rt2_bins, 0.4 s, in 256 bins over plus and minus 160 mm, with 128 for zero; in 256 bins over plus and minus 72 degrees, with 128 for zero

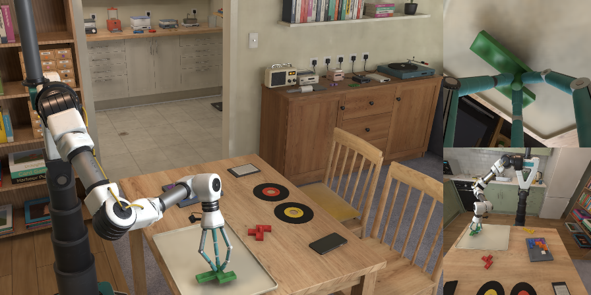R 434 -478 805, -2 -34 -94, 99 12 -7, 11, tips 0 -11 199, 11 6 199, -10 6 199. Base. Camera -83 -1588 1802, 39 82 -41, 90 -43 0

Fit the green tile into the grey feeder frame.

0 128 128 143 128 128 128 255 128 128 128 128 128 128 128 128 128 128 128 128
